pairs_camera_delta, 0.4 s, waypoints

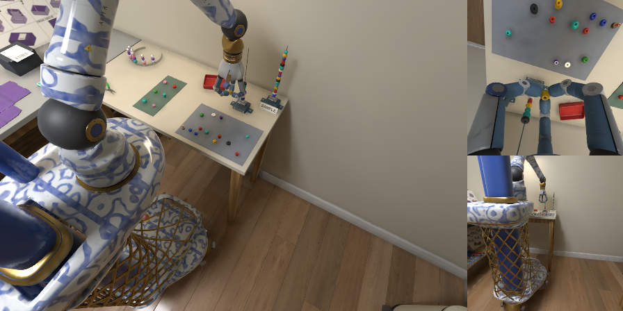R -11 -227 826, -5 54 84, -75 -57 32, 12, tips 0 -14 131, 12 7 131, -12 7 131. Base. Camera 1479, 6 -54 -84

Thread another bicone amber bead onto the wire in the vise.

position x=+19 y=-85 z=-77 rotation rx=-0.1 ry=-0.1 rz=+0.0 grip=-12 thumb thumb_x=+0 thumb_y=+5 thumb_z=-3 index index_x=-6 index_y=-4 index_z=-4 middle middle_x=+6 middle_y=-3 middle_z=-4 | base forward=+0 left=+0 turn_left=+0.0
